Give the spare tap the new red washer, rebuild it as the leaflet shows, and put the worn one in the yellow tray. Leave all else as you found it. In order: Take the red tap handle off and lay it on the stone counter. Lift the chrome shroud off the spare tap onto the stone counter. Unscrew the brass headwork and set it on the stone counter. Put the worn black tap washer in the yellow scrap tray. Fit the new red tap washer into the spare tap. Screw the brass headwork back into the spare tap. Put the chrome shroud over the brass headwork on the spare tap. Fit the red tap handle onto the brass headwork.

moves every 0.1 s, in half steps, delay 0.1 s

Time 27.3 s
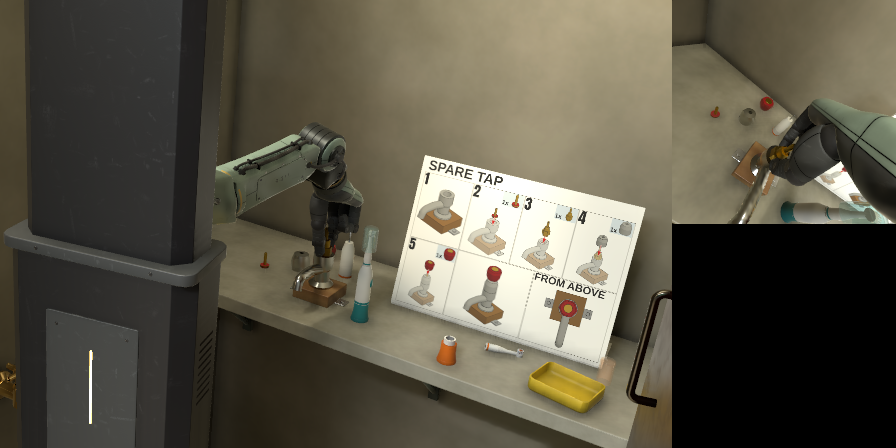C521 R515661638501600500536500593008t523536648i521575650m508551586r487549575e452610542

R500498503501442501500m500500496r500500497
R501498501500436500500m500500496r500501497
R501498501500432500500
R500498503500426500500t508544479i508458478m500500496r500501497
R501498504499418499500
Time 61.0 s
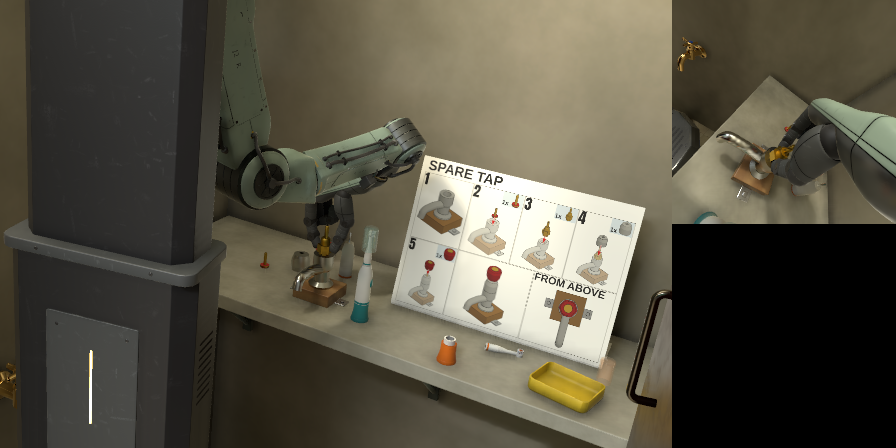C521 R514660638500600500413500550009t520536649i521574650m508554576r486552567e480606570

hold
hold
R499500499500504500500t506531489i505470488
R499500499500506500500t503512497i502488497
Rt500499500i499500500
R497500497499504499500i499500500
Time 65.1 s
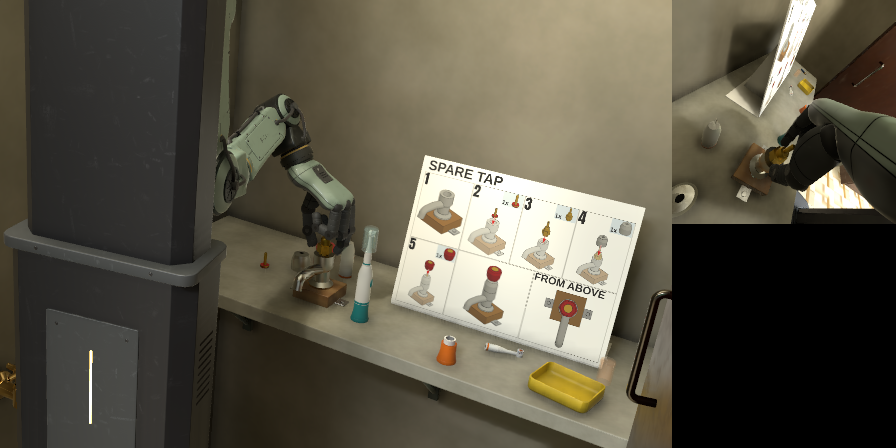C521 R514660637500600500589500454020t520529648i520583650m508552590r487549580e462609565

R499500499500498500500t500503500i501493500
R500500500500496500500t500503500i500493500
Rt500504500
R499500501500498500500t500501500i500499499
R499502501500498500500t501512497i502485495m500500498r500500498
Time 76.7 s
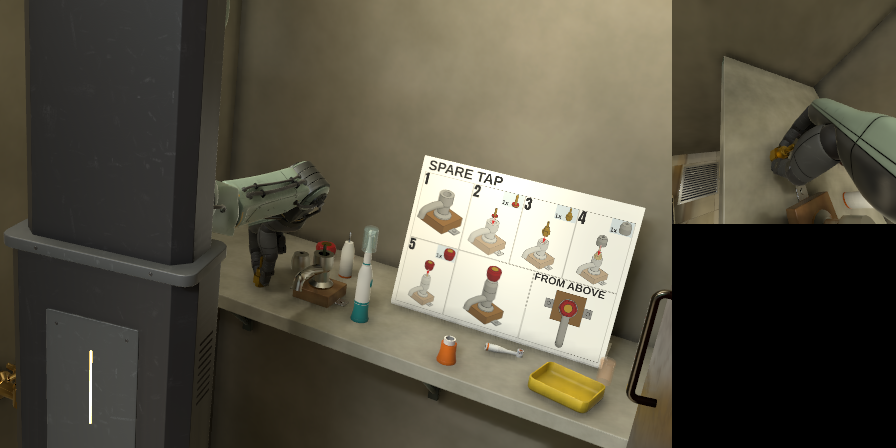C521 R485682643500600500459500591009t520537648i521575650m508554576r487551567e455611546

R500500500500502500500t499499500
R500500500500502500500
R500500500500502500500t500499500i500500499
R500500500500504500500t500498500i500502500
Rt500493500i499506500m500499503r500499503
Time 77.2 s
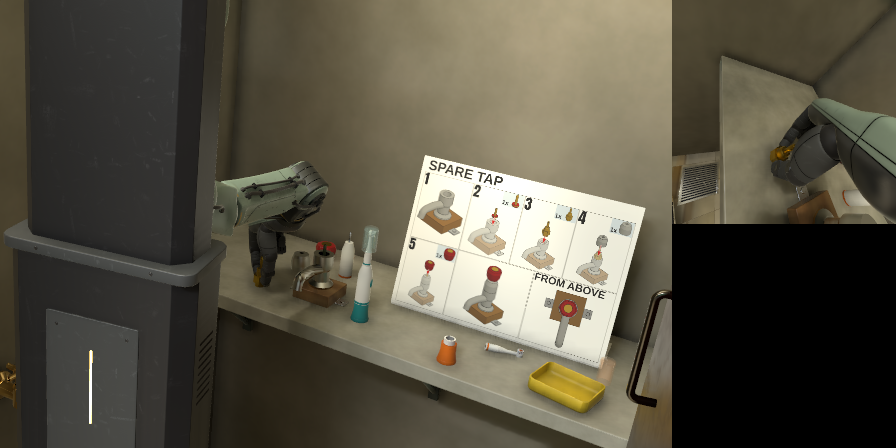C521 R485682643500600500461500592013t519534649i521578650m508554576r487551567e455610546

R500496500500502500500t500490500i498511500m500498508r500498507
R501478499t501493500i499507500m500498509r500497508
R503460500500504497500m500499508r500498508
R508450500500512489500m500500506
R516448498500518483500m500500503r500500503
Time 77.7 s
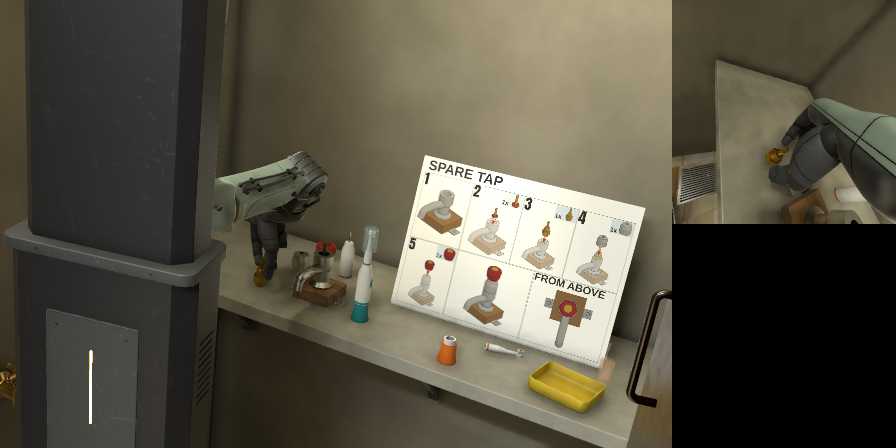C521 R485676643502600500465501594025t520526649i519587650m508552586r487548577e454610544

R520450500500524477500m500501502r500500502
R521458498498528476500
R521462501498528476500
R523466500500526475500
R523468500500526475500m499500501
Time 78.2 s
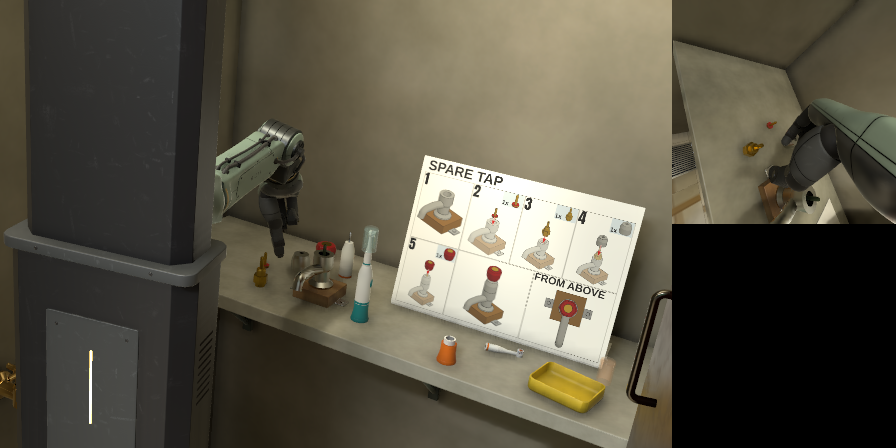C521 R492664642522597496489507599025t520525649i520587650m508552589r487548580e452610537

R524472501500528475500
R523476503500528475500
R523480503500528475500
R524486501500528475500
R524490501498526473500
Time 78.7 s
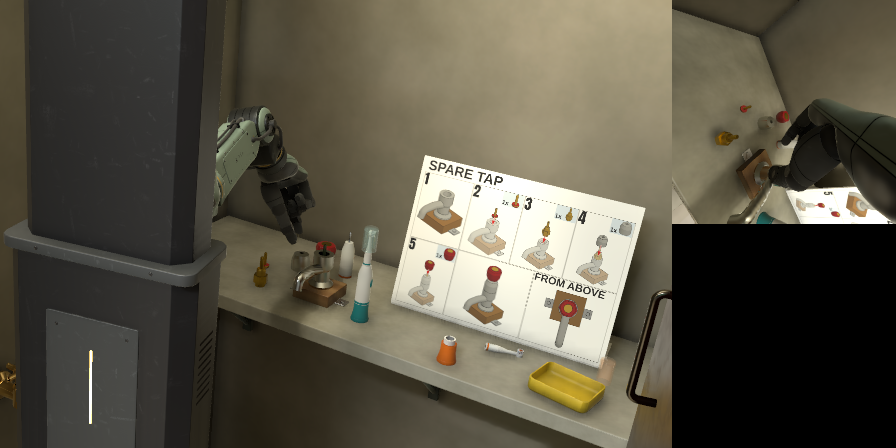C521 R499657642542590487517506598025t520525649i520587650m508552590r487548580e454610535

R523490503498526473500
R524492501498526476500
R530504498500522480500
R535516492500518483500
R535526487498510490500
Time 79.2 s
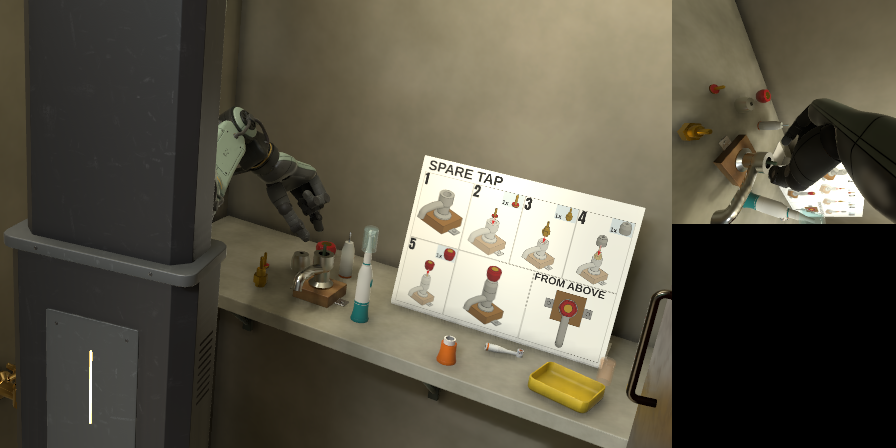C521 R507656641556579475540501591025t520525649i520587650m508552590r487548580e457610541

R531528485
R521524490
R510516496
R503508497
hold
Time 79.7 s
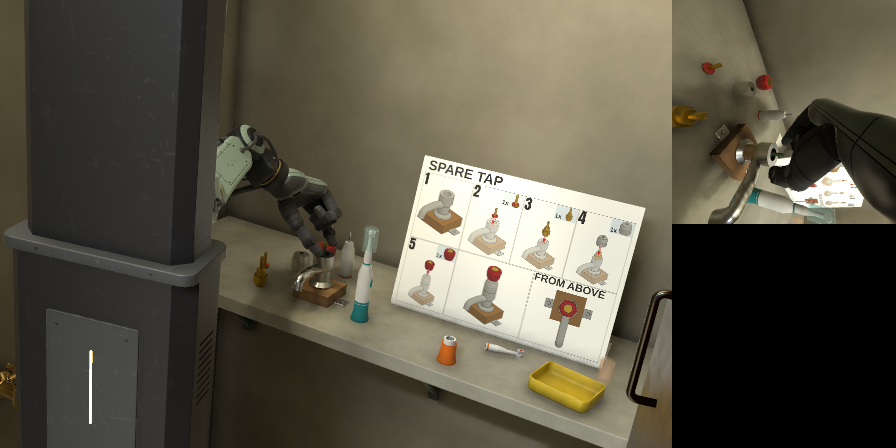C521 R514661638557577473543500590025t520525649i520587650m508552590r487548580e456610541

hold
Rt500501500i500498500
Rt500505500i500495500
hold
Ri500495500
Rt499504500i500495500
Ri500495500
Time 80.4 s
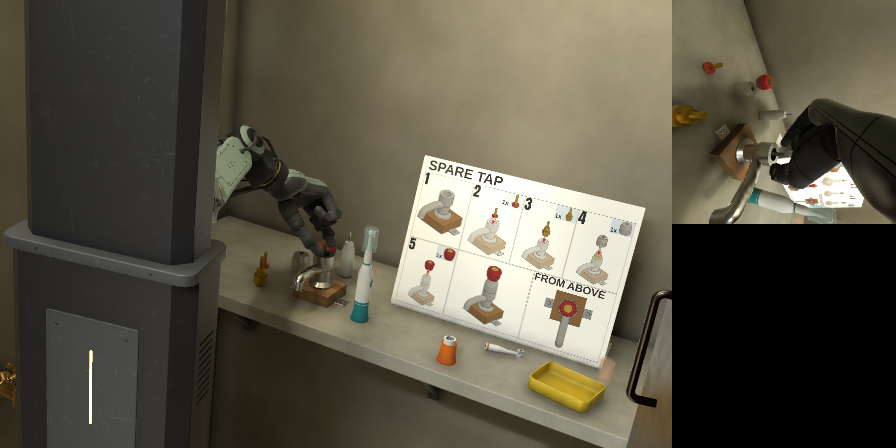C521 R513661638557577473543500590019t520530649i520583650m508552590r487548580e456610540

Rt500504500i501495500
Rt500504500i500495500
Rt500504500i500495500
Rt500504500i500495500
Rt500504500i501494500
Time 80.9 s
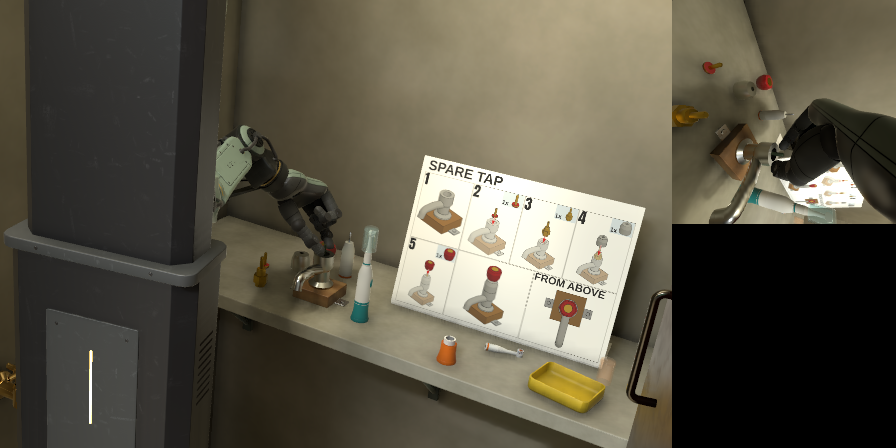C521 R513661638557577473543500590008t519536649i521575650m508552590r487548580e456610540

Rt500504500i501494500
Rt500504500i501494500
Rt500504500i501494500
Rt500504500i501494500
Rt500504500
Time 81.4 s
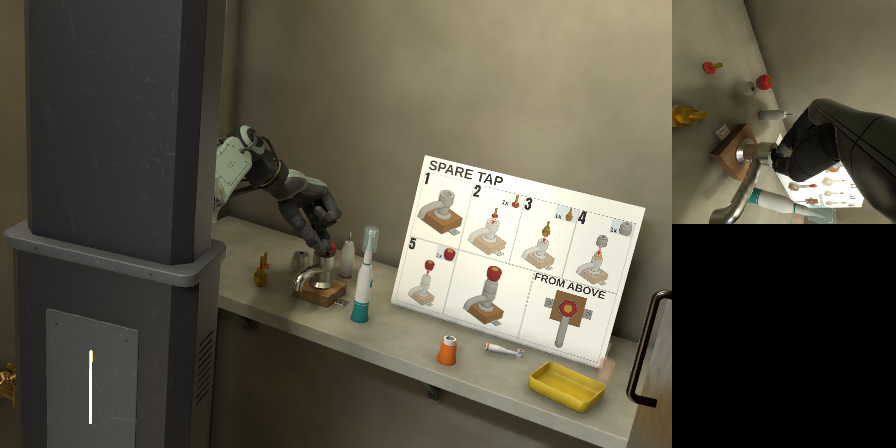C521 R513661638557577473543500590000t520541649i522567651m507552590r487548580e456610540

Rt500501500i500497499
Rt501505498i501494497m500500498r500501498
Rt501508497i501492497m501500496r500500496
Rt501510497i501495498
Rt501509497m500500496r500500496
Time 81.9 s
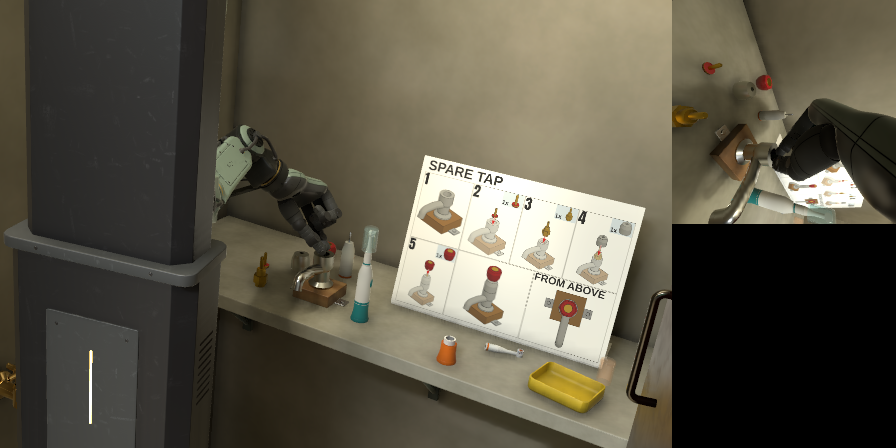C521 R513661638557577473543500590000t520541649i523562650m508552588r487549578e456610540

Rm500500496r500500497
Rm500500496r500500497
R499498499t501509498m500500496r500501497
R499486499
R501472499m500500496r500501497
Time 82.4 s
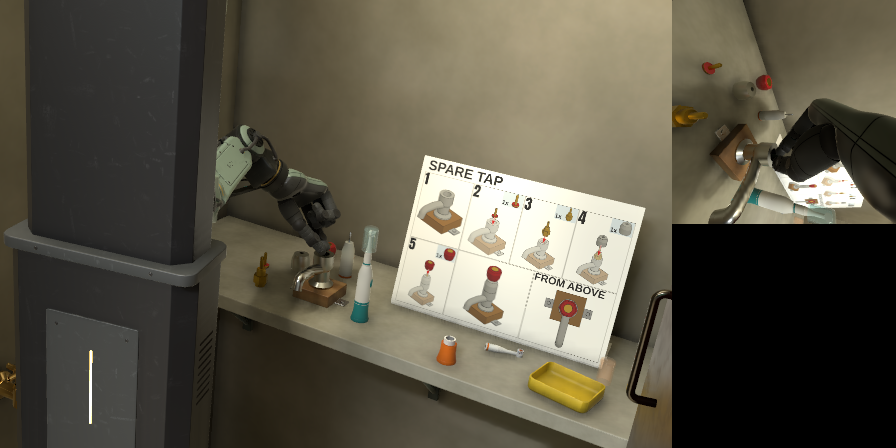C521 R513661638557577473543500590000t520541649i523562650m508553581r487549572e456610540

R508460500
R521454501i500497498m500501497r500501497
R547452504500502500500
R572452503
R588452499499504499500m500501499r500502499
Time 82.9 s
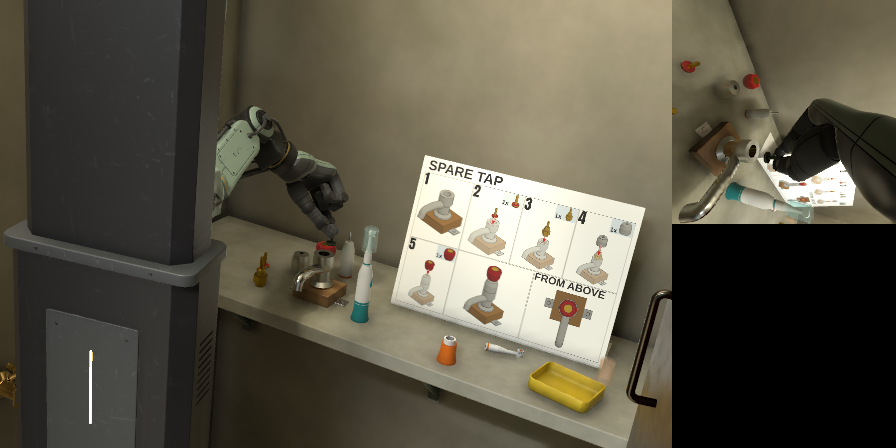C521 R519651638557577473543500590000t519541649i523561650m508553577r487550568e456610542

R595454492
R594460480501500499500
R591468466
R588482449500498500500
R584498439500498500500
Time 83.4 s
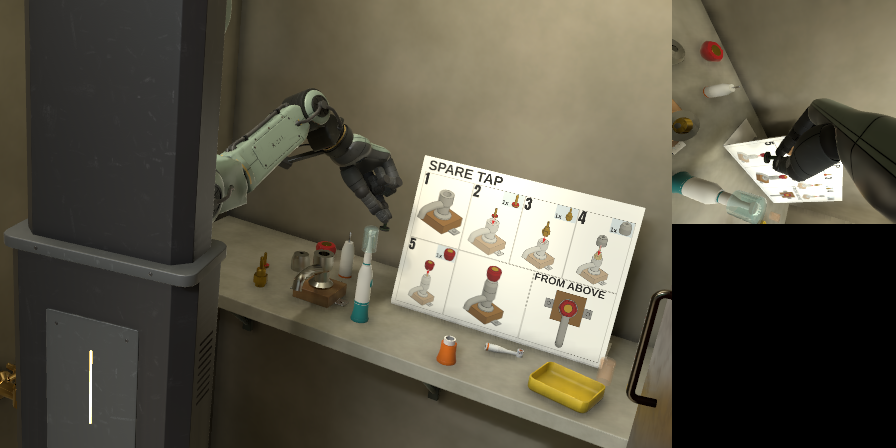C521 R544640634557578472544500590000t519541649i523561650m508554576r487552567e458611549

R578514434
R573526431
R568532430
R570536431499502496500t503510497i500498499
R571538433499504496500
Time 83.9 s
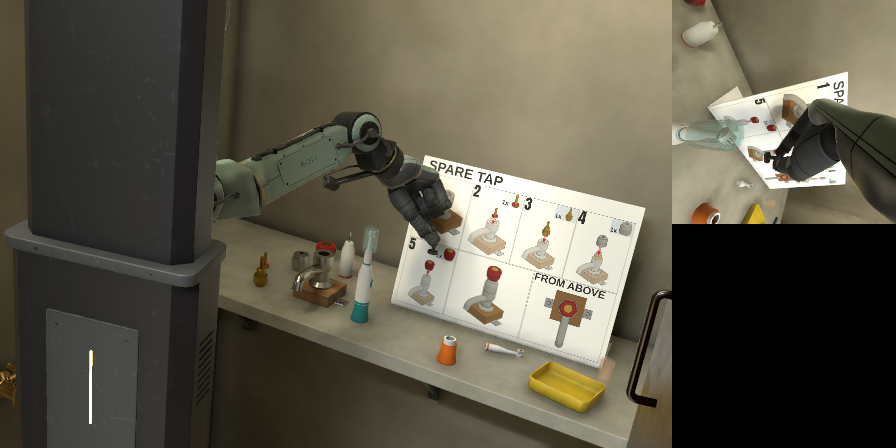C521 R567645614556578473544500590000t519541649i523561650m508554576r487552567e457611549

R573536434499504496500
R574536435499506496500
R577534438499506496500
R577534441
R577534441499502499500
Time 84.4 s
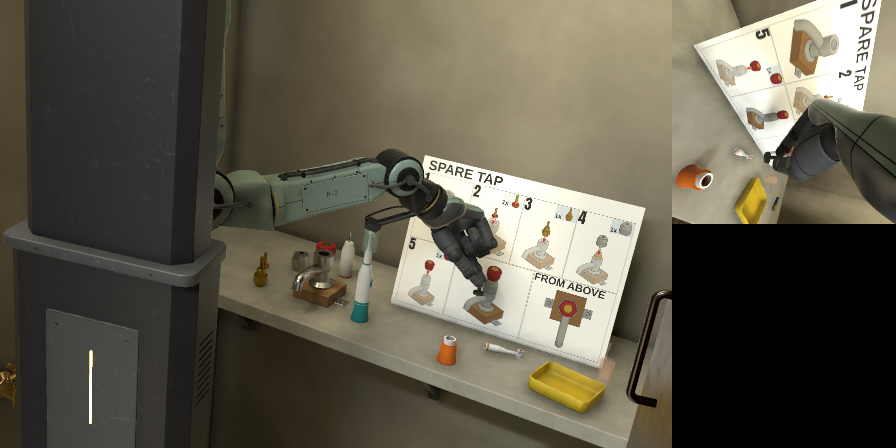C521 R588654596558576470547499588000t519541649i523561650m508554576r487552567e465610553

R578534439
R578534439500502500500
R576534440
R576532440500500503500
R570530445
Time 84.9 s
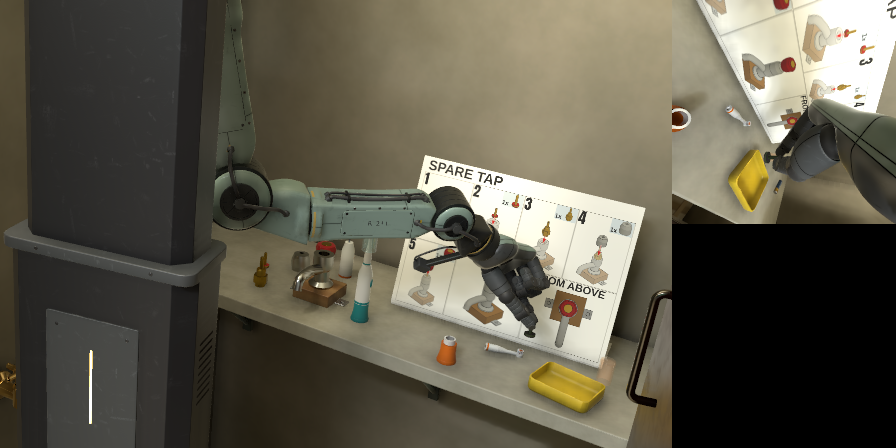C521 R607662580557576469549499587000t519541649i523561650m508554576r487552567e479608554

R562528451501500501500
R539528465501500501500
R520526483
R507516496
R500506500
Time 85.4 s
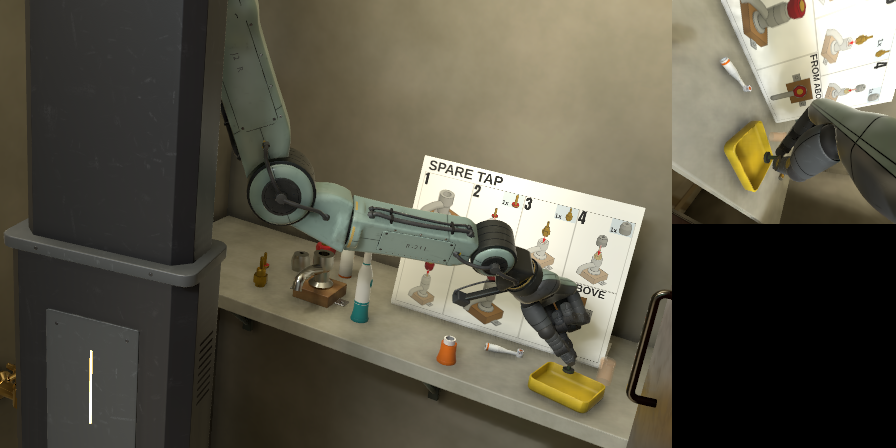C521 R621670568556577470548500588000t519541649i523561650m508554576r487552567e494604552

hold
hold
R503512508
R504526515
R503532511
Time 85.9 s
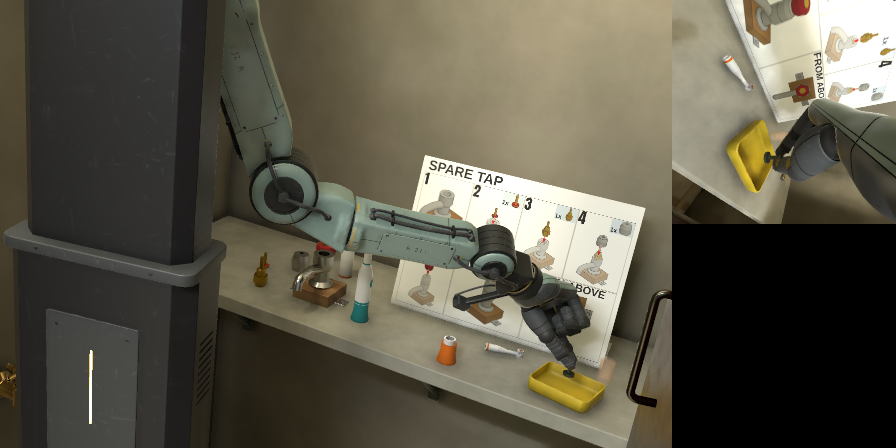C521 R621672569556577469548500588000t519541649i523561650m508554576r487552567e495604552

R500532506500498500500
R499524501
R499514499
R499506499
hold
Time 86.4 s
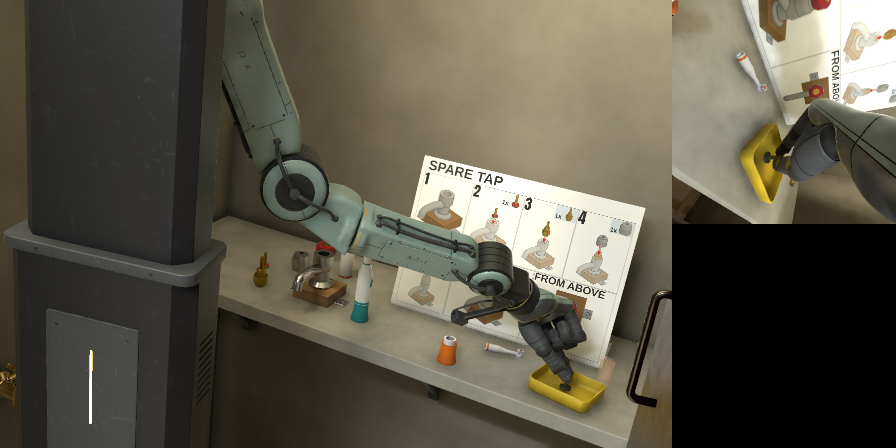C521 R621679570556577470548500588000t519541649i523561650m508554576r487552567e498602553

hold
R500500500t502508498i500499499
R500500500500498500500t501503499i500499500
Rt500499500i500501500
R500500500500498500500
R500500500500498500500t500499500i500501500
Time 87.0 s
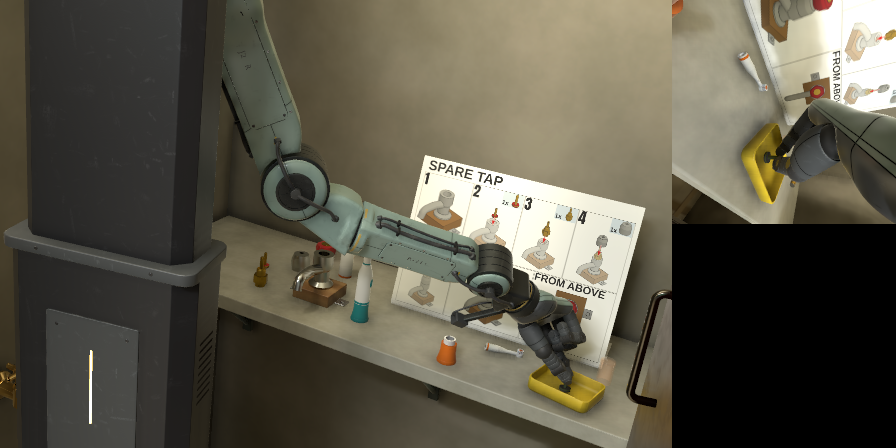C521 R621680570556577470547500588000t519540649i522561650m508554576r487552567e498602553

R500500500500496500500i499503501
Rt501499500i499506502
R497496500500498500500t501495499i498512501m500499504r500498503
R490482504t501492499i498516500m500498508r500497507
R479466510t500491500i498515499m500498509r500497508
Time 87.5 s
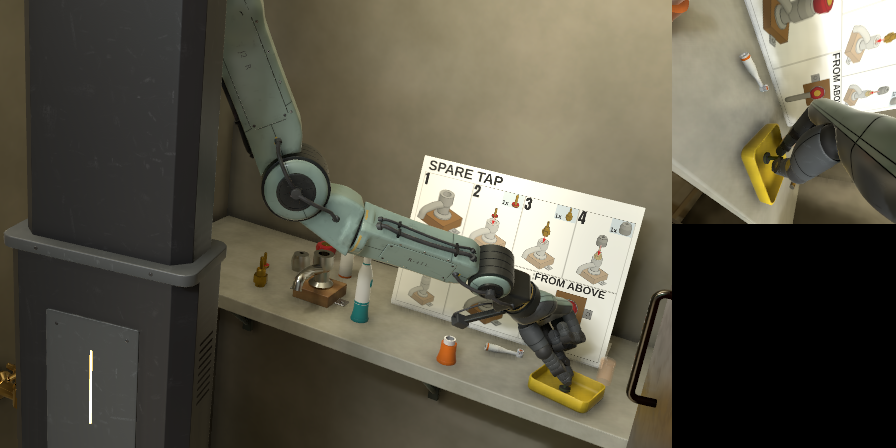C521 R621679570557577472545500589004t519536649i522565651m508554577r487552568e498602552

R462452525501498501500t500495500i499510499m500499507r500498508
R448448539t500499500i500503500m500500505
R439452552500498503500t500501500r500500503
R432458562501496504500t500502500m500500503r500500502
R429460565501496504500t500503500
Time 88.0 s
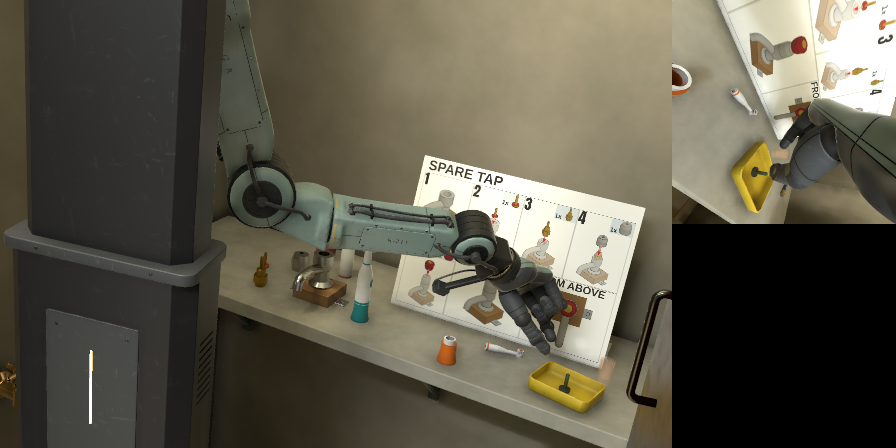C521 R608666581556578473543500590017t519529649i521579650m508552588r487548579e481608554

R427462563501496504500t500503500
R427462563501494504500t500503500
R427460563501492504500
R427458563503492506500
R429460562503490506500
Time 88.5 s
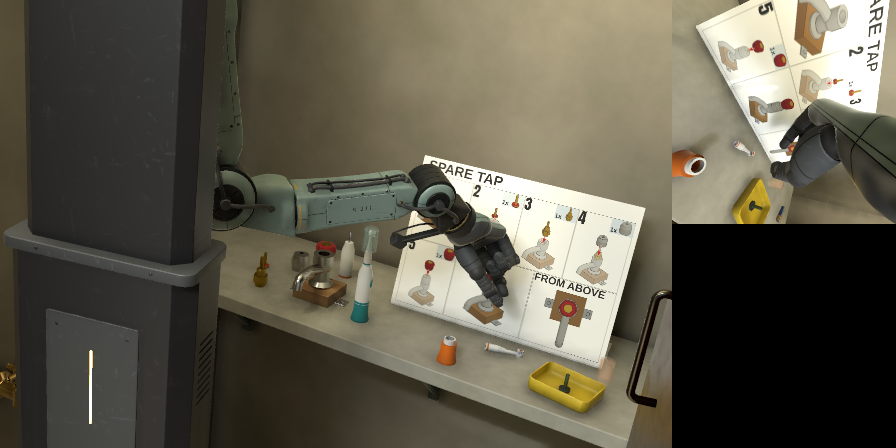C521 R588655598555580477538500593013t520533648i521579650m508552590r487548580e467610553

R430460563503490506500
R429460565502488507500
R427462566502486507500
R429464567503486506500
R427468566501486504500
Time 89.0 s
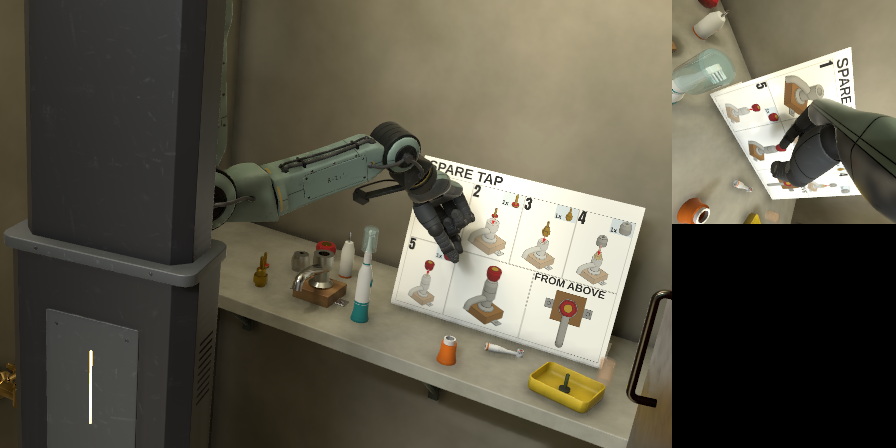C521 R571645614553583484529500596013t520534648i521579650m508552590r487548580e462611552

R425472566501484504500
R420480565501484504500
R416488563500484503500
R413496561500484500500
R412504556501484499500
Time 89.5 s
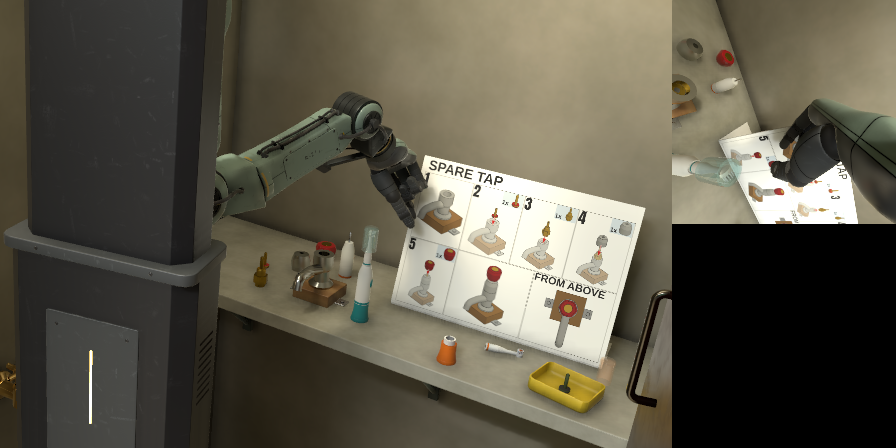C521 R550639632553584491516500599013t520534648i521579650m508552590r487548580e458611550

R409514551501484499500
R409520548500484497500
R410528544501486496500
R410536541501486496500
R411542539501486496500
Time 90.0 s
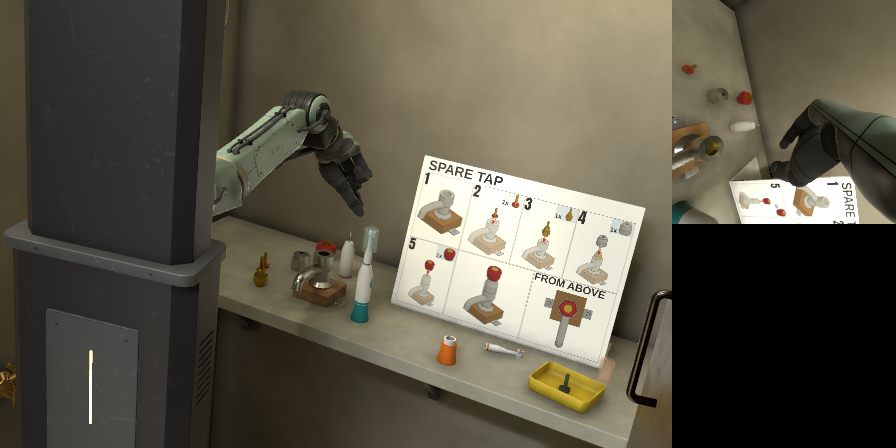C521 R523643648557582499501500600013t520534648i521579650m508552590r487548580e454610543

R413546538501486496500
R414550537501486496500
R414552534501488496500
R416554532503488494500
R417554531503488494500
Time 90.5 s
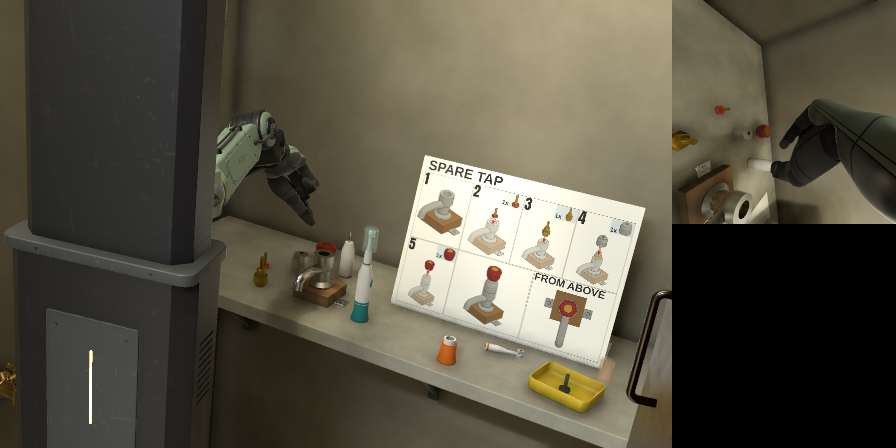C521 R502655657561579505491500600013t520534648i521579650m508552590r487548580e456610540

R423552528501488496500
R431546525500490497500
R448534519501492499500
R466524512
R485512504
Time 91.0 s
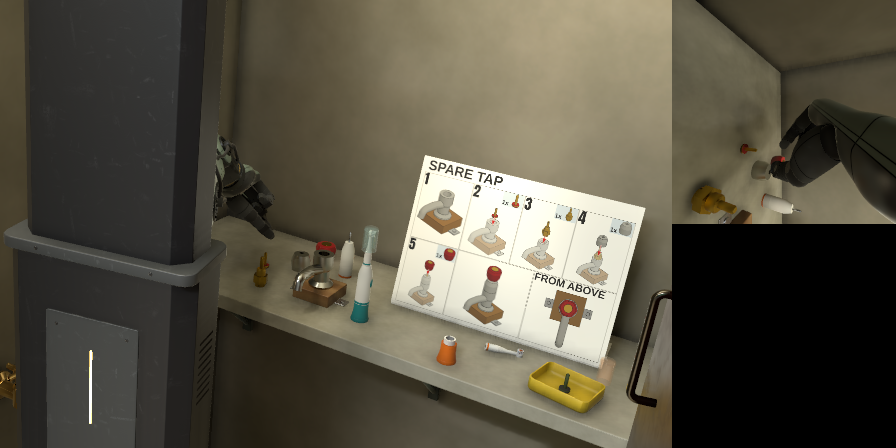C521 R483667665564576512482500598013t520534648i521579650m508552590r487548580e458610544

R496502501
R500500500
R500500500500498500500
hold
hold
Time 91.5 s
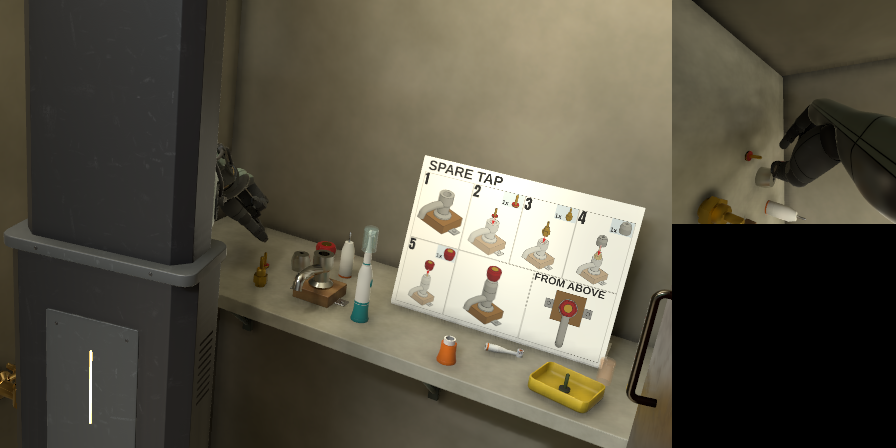C521 R480669666564576513481500598013t520534648i521579650m508552590r487548580e458610544

hold
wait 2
R504520499
R510540498
R514548500
R513544501
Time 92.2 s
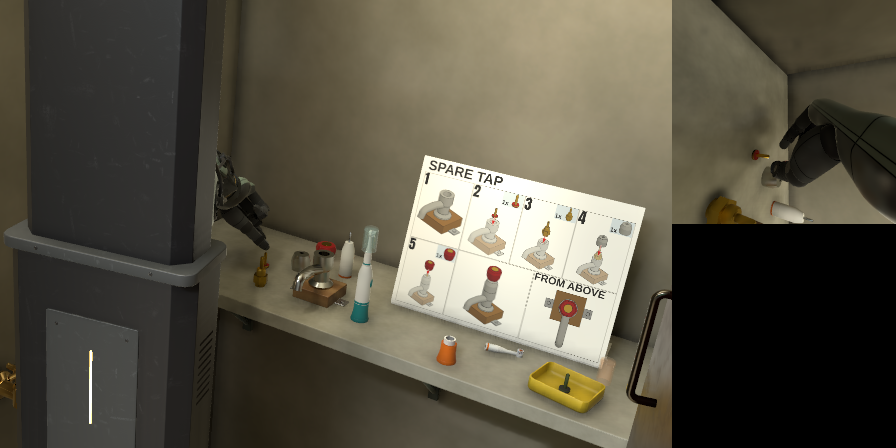C521 R482674666564576513480500598013t520534648i521579650m508552590r487548580e458611545

R508534500
R503520500
R500508500
hold
hold
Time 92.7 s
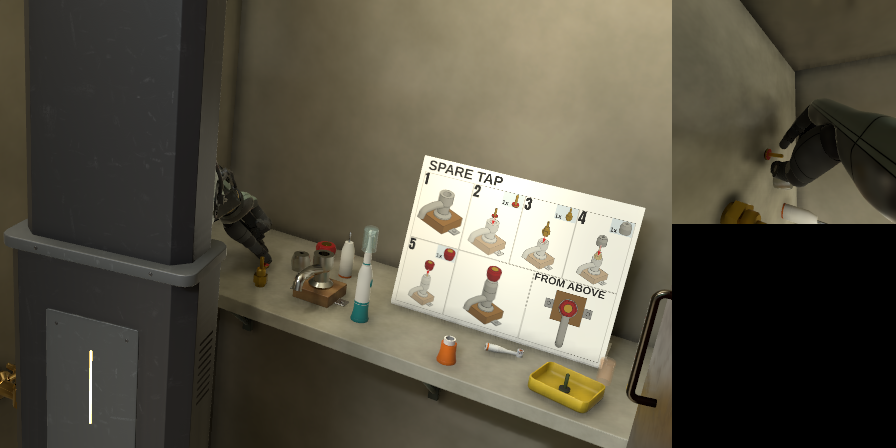C521 R483681666564576513480500598013t520534648i521579650m508552590r487548580e458611547

Rt500502500i500496500
Rt500504500i500495500
Ri500494500
Rt500504500i501494500
Rt500504500i501494500
Rt500504500i501494500
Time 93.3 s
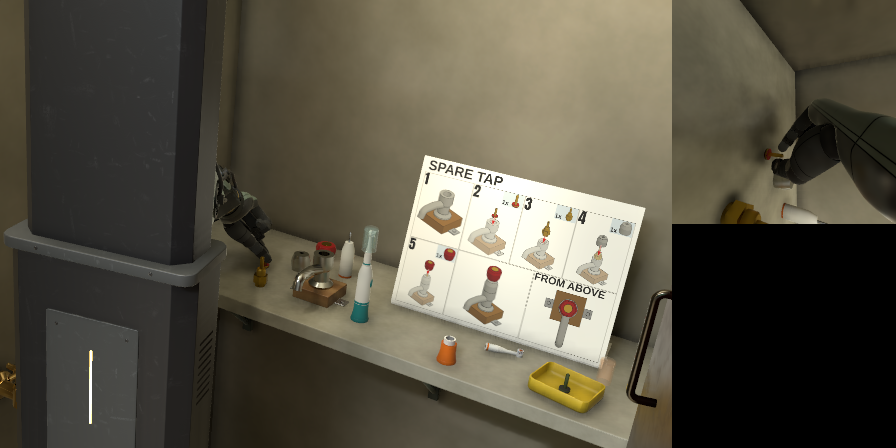C521 R483681666564576513480500598004t520538648i521571650m508552590r487548580e458611547

Rt500504500i501494500
Rt500504500i501494500
Rt499504500i500495500
Rt500501500i500497499
Rt501504499i501494498m500500498r500500499
